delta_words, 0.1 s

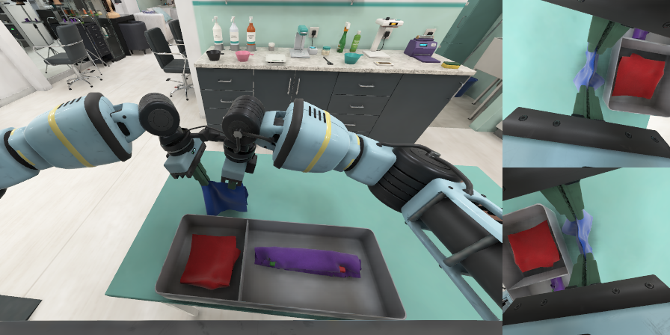R -51 383 311, -18 98 7, 15 -4 99, 4. L -131 384 323, 25 97 -1, -15 3 -99, 2. Base. Head 0 46. Camera 1347, 0 72 70, 100 0 0

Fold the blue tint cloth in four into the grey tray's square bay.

R down 1 near 1 ccw 2 L left 2 down 2 near 4 ccw 2 open 1
